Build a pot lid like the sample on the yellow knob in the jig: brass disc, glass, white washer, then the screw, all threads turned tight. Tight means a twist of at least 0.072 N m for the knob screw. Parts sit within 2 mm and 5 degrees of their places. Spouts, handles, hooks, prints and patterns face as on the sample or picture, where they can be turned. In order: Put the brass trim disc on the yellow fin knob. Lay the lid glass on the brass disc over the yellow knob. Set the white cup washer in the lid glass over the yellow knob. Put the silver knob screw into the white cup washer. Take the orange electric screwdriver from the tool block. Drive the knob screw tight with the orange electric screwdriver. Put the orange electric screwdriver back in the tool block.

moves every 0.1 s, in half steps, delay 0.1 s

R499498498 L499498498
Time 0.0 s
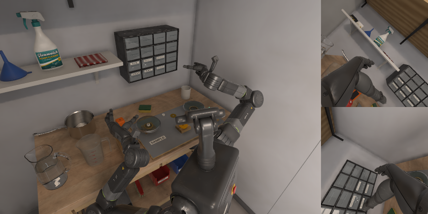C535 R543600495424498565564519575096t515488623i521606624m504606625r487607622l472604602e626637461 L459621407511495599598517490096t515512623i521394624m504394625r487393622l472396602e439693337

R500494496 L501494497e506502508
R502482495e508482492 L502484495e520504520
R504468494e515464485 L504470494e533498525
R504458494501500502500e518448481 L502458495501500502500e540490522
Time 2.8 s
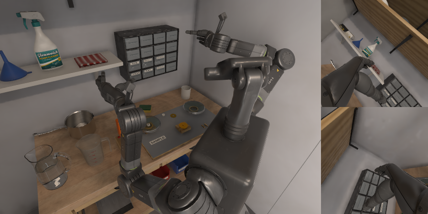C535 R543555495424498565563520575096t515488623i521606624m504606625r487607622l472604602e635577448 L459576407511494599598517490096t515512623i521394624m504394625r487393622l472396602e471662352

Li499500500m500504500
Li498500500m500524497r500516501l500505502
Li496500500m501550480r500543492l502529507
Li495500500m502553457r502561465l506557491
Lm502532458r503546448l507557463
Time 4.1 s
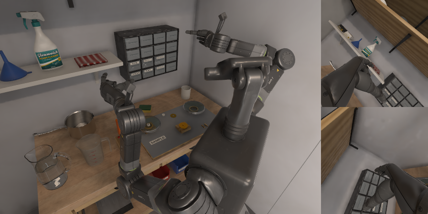C535 R543555495424498565563520575096t515488623i521606624m504606625r487607622l472604602e635577448 L459577408513497599597521488061t515506624i515405626m506457575r490460567l479461560e470663350

L499536503487514530500i500511484e442506403
L500540504484514533500t500499496i501509486e446500402
L502542505484514533500t500494492i500503493e461500417
L502540505484514533500t500489484i500502498e477500434
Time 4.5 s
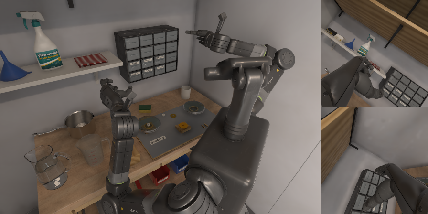C535 R543555495424498565563520575096t515488623i521606624m504606625r487607622l472604602e635577448 L460585408520509598590538478042t515496624i516421610m506457575r490460567l479461560e460664332

L503538507484516533500t500490485e480498441
L502538505485516535500t500493499i501506498m500500499r500499499l500500499e479492444
L500538504486514532500t499504503i500500499l500501500e480490445
L500540504486514532500t500501500i500500499
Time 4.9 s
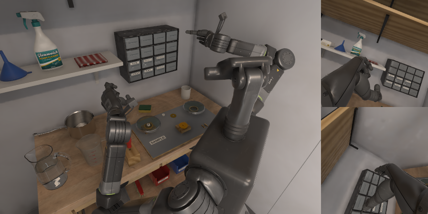C535 R543555495424498565563520575096t515488623i521606624m504606625r487607622l472604602e635577448 L461592410526524594578553465029t516484609i516423608m506457575r490460567l479461560e455664319

L502538505486514532500t500492495i501506498m500500498r500500498l500500499
L502540505484514533500t501483494i502513496m500500497r500500497l501500497
L503538507484514533500t500503499i500497502m500500501r500500501l501500500
L503538507484514533500t501506498l500500501
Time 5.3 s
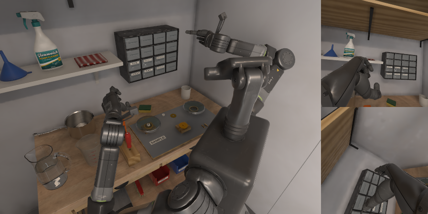C535 R543555495424498565563520575096t515488623i521606624m504606625r487607622l472604602e635577448 L462602411527542587557565451018t516477608i517432605m506457572r490459564l479461558e452660309

L502540505486514532500t500508499r500500502
L502538505486516532500i499497500
L502540505484514533500
L505538507484514533500
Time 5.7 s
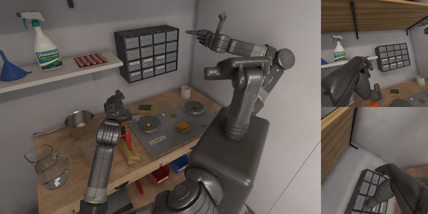C535 R543555495424498565563520575096t515488623i521606624m504606625r487607622l472604602e635577448 L462611413524557579536570438028t516483607i516424608m506457574r490460566l478461559e448655303

L505540507485514535500
L505538507486516532500
L505538507486514532500
L505536507485512531500
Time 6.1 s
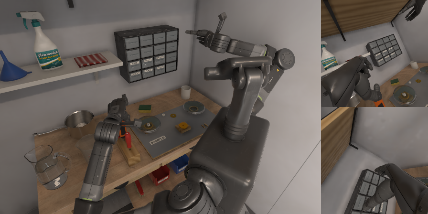C535 R543555495424498565563520575096t515488623i521606624m504606625r487607622l472604602e635577448 L463619414517569570515569429029t516483607i516423608m506457574r490460566l478461559e445650301

L504530505489510525500
L501522502492508517500
L500512500496504511500
L500504500496502506500
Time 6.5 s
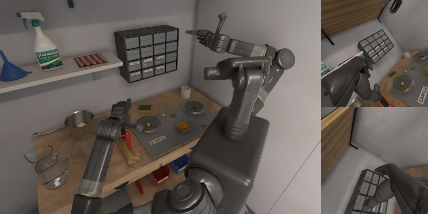C535 R543555495424498565563520575096t515488623i521606624m504606625r487607622l472604602e635577448 L464627415508577563496563423029t516483607i516423608m506457574r490460566l478461559e444647302

L499502498499502503500
L499500498
hold
hold
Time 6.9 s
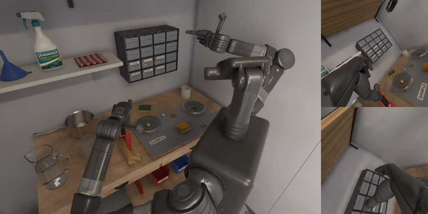C535 R543555495424498565563520575096t515488623i521606624m504606625r487607622l472604602e635577448 L464628415506579561492561421029t516483607i516423608m506457574r490460566l478461559e444646302

hold
hold
hold
L497498497
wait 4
R493506499498498501500
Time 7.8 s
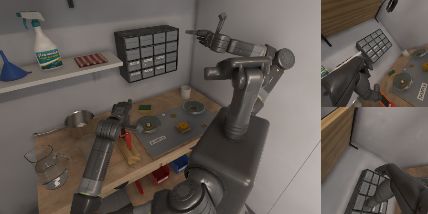C535 R543555495424498565563520575096t515488623i521606624m504606625r487607622l472604602e635577448 L464628415506579561492561421029t516483607i516423608m506457574r490460566l478461559e444646302

R483520501491492504500e500508504
R470538502481484506500e498514510
R458554503472478510500e498520516
R445572498462472517500e496524521
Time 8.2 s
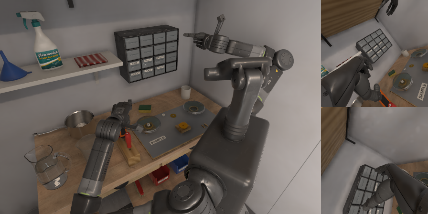C535 R539561495419501559557528577096t515488623i521606624m504606625r487607622l472604602e635578449 L464628415506579561492561421029t516483607i516423608m506457574r490460566l478461559e444646302

R434588490451466522500e494534527
R426594476442462528500e493540529
R418598462431460533500e490546533
R415594446423460538500e487550534
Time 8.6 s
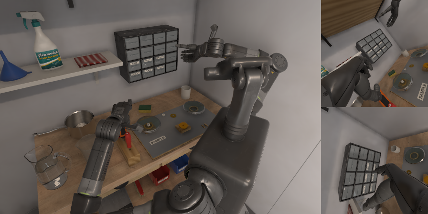C535 R525579492407504537531564571096t515488623i521606624m504606625r487607622l472604602e634585454 L464628415506579561492561421029t516483607i516423608m506457574r490460566l478461559e444646302

R413586431412460543500e486558537
R416570419402464550500e483562536
R420554413390468553500e479568536
R426532417384474554500e476570535
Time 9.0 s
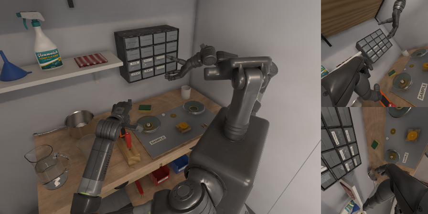C535 R508595477402489514491598519096t515488623i521606624m504606625r487607622l472604602e631596461 L464628415506579561492561421029t516483607i516423608m506457574r490460566l478461559e444646302

R434516429375478553500e471572533
R443502446369486549500
R449498468363494545500
R453500492360500540500e460582524
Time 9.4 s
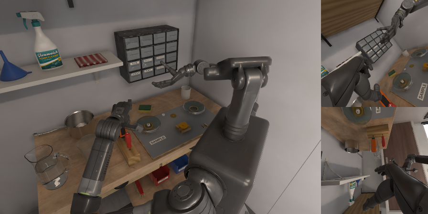C535 R496598464408469523462566436096t515488623i521606624m504606625r487607622l472604602e625609467 L464628415506579561492561421029t516483607i516423608m506457574r490460566l478461559e444646302

R456514515361504533500e460576518
R456534530362510524500
R457558536366514513500
R460580533372516506500
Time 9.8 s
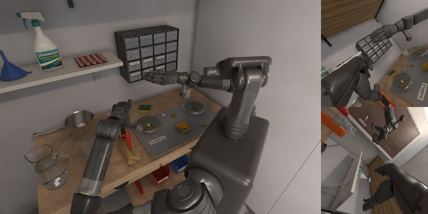C535 R487603469415489551452477415096t515488623i521606624m504606625r487607622l472604602e617625471 L464628415506579561492561421029t516483607i516423608m506457574r490460566l478461559e444646302

R464598527382516500500
R465612515390516494500
R470616500402516486500
R476616486411516482500
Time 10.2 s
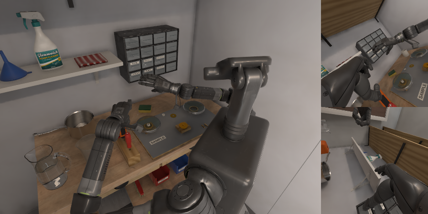C535 R480626475421535550444425464096t515488623i521606624m504606625r487607622l472604602e609639472 L464628415506579561492561421029t516483607i516423608m506457574r490460566l478461559e444646302

R483608477424514481500
R489598470436512480500
R493580468450510481500
R495562469460508485500
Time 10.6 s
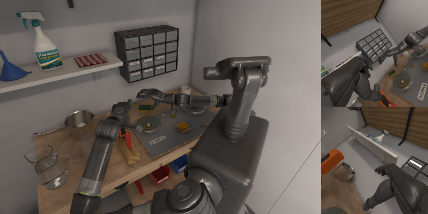C535 R477649469433568530432428510096t515488623i521606624m504606625r487607622l472604602e602647470 L464628415506579561492561421029t516483607i516423608m506457574r490460566l478461559e444646302

R498542477473504488500
R500524485486502493500
hold
hold
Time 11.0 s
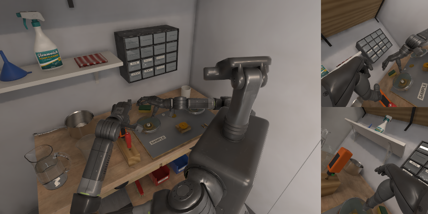C535 R477658465439577520427436524096t515488623i521606624m504606625r487607622l472604602e600651469 L464628415506579561492561421029t516483607i516423608m506457574r490460566l478461559e444646302

R501496497500500500500
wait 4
R501494497
hold
hold
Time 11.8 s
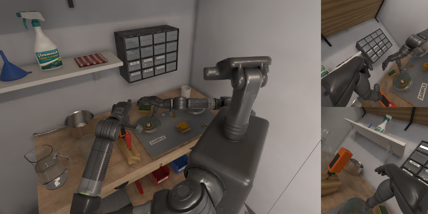C535 R477658465439577520427436524096t515488623i521606624m504606625r487607622l472604602e599651469 L464628415506579561492561421029t516483607i516423608m506457574r490460566l478461559e444646302

R501498497
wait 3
Re495530485
Re492556471
Re487570460
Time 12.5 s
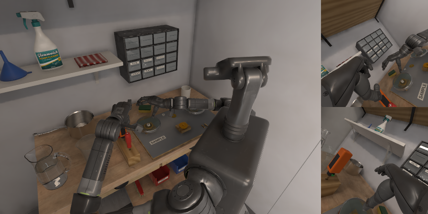C535 R477658465439577520427436524096t515488623i521606624m504606625r487607622l472604602e599653468 L464628415506579561492561421029t516483607i516423608m506457574r490460566l478461559e444646302

Re483568457
Re479568452
Re475568448
Re470568441
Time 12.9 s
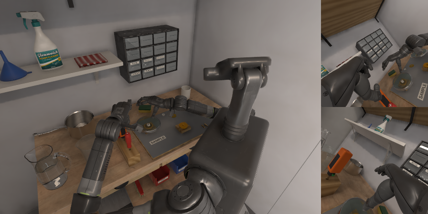C535 R477658465439577520427436524096t515488623i521606624m504606625r487607622l472604602e596667460 L464628415506579561492561421029t516483607i516423608m506457574r490460566l478461559e444646302

Re464564437
Re468550447
hold
hold
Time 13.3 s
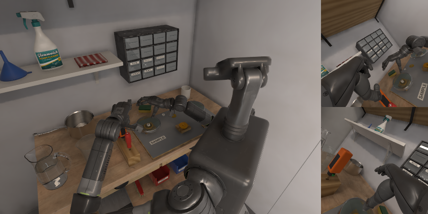C535 R477658465439577519427436524096t515488623i521606624m504606625r487607622l472604602e590679448 L464628415506579561492561421029t516483607i516423608m506457574r490460566l478461559e444646302

hold
B500500499
L501498497 B499498493
B497495482
B495491470
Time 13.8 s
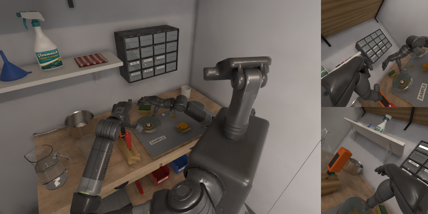C535 R479658466439577521427436525096t515488623i521606624m504606625r487607622l472604602e590680447 L465628416507579561491561422029t516483607i516423608m506457574r490460566l478461559e444646303

B494488460
B492486451
B491484442
B489482434
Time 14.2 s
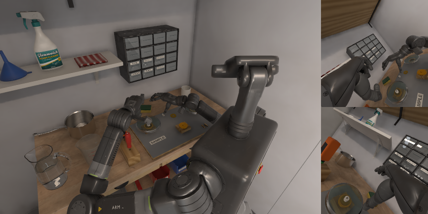C535 R499658477442577528431436534096t515488623i521606624m504606625r487607622l472604602e606680445 L479628430515579560481561423029t516483607i516423608m506457574r490460566l478461559e444646318

B488480428
B488479425
B487478421
B487478419
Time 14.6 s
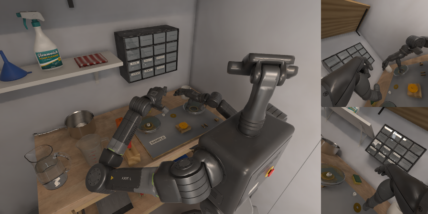C535 R532658488449577538438436546096t515488623i521606624m504606625r487607622l472604602e633680436 L503628445526579556467561428029t516483607i516423608m506457574r490460566l478461559e448646345

B487478421
B487479423
B487479426
B489481431
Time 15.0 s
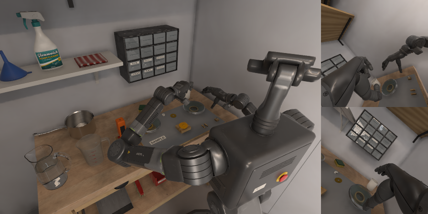C535 R581658494460577550453436561096t515488623i521606624m504606625r487607622l472604602e661680419 L542628460539579547449561439029t516483607i516423608m506457574r490460566l478461559e460646374

B490483438
B491485446
B493487455
B495490465
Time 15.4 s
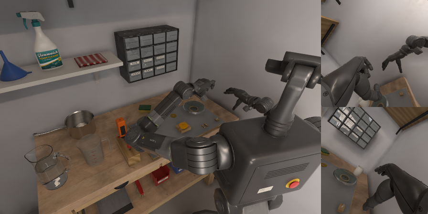C535 R613658490470577557464436568096t515488623i521606624m504606625r487607622l472604602e680680400 L569628463547579539439561449029t516483607i516423608m506457574r490460566l478461559e474646394

B496493475
B498497487
hold
hold
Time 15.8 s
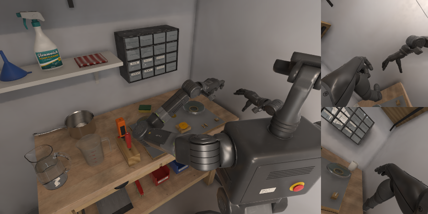C535 R625658487473577559469436570096t515488623i521606624m504606625r487607622l472604602e687680392 L579628463549579536436561453029t516483607i516423608m506457574r490460566l478461559e481646402

hold
hold
hold
Rt500502501i500498501m500497500r500497500l500498501 L489510509497496503500
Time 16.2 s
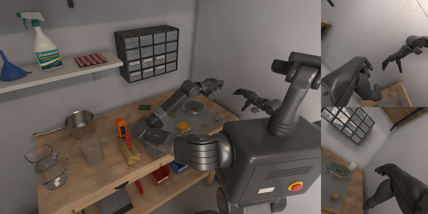C535 R624658487474577558469436570096t515488623i521606624m504606625r487607622l472604602e687680392 L578628463550579536436561453029t516483607i516423608m506457574r490460566l478461559e481646402

Rt500508501i500492501m500492500r500492500l500494503 L473526523492492508500
Rt500511501i500489501m500488500r500488500l500492504 L454544540487488510500
Rt500512500i500488500m500488500r500488500 L442556552482484514500
Rt500512500i500489500m500488500r500488500l500495502 L434566560481482517500
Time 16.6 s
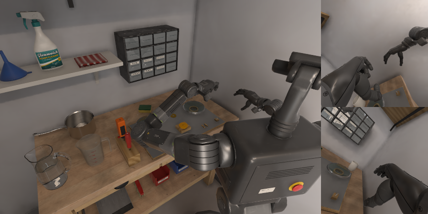C535 R624658487474577558469436570087t515496624i521597626m504598625r488598622l472599605e687680392 L573633468544583534436556447029t516483607i516423608m506457574r490460566l478461559e480646401

R496498500t500512500i500489500m500488500r500488500l501492503 L432568563479482518500
R485502506499496498500t500514500i500488500m500488500r500488500l501488502 L432570563479480518500
R469510514497490497500t500512500i500489500m500488500r500488500l500485502 L432568563479480518500
R446518526494484496500t500510500i500488500m500488500r500488500l500487500 L433568562480480520500
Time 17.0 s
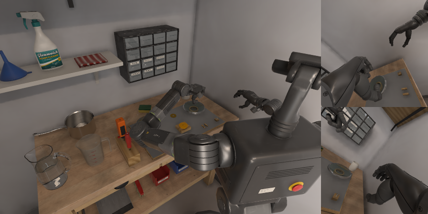C535 R622658488473577558467437570052t515514624i521580626m504580625r488580622l473585609e686680393 L557649481528593525439538430029t516483607i516423608m506457574r490460566l478461559e479645401

R428524536492478497500t500509500i500495500m500495500r500495500l500489500 L432570565482480519500
R416528542491474495500t500502500i500495500m500495500r500495500l500496500 L432570565481480517500
R412530543490474493500t500502500i500497500l500497500 L432570563479482518500
R410528544490474493500t500503499i500497499m500498499r500498500 L433568562479482518500
